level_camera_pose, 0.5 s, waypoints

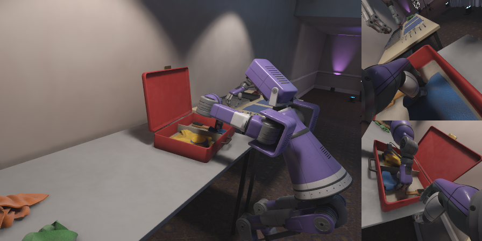R 405 420 1730, -8 100 -3, -96 -9 -26, 37, tips 15 21 124, 21 72 125, 4 73 126, -12 72 122. L 305 562 1591, -1 100 -2, -46 -2 -89, 3, tips 14 -32 125, 22 -51 126, 6 -51 126, -13 -48 123. Base. Camera 604, 3 31 95, 100 -9 0
R601605683492600497404491474037t500500500i500500500m500500500r500500500 L576641648499600498454498411003t500500500i500500500m500500500r500500500 B500500500

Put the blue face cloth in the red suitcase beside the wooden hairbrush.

Rr500499500 L578639653505599510454511412000t508450471i496530483m499515491r500501499
